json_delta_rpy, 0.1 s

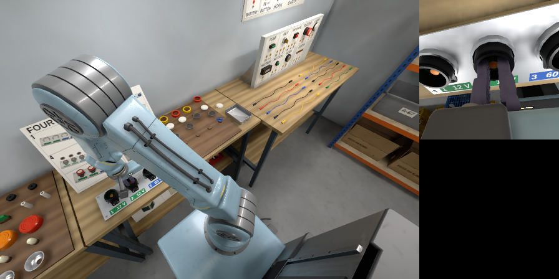R 435 196 839, 0 0 -100, 1 -100 0, 10. Base. Camera -1 135 1466, 49 -41 -77, -65 -76 0

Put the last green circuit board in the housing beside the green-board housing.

{"arm": {"position": {"x": 0.0, "y": 0.0, "z": -1.9}, "grip": 0.01}}
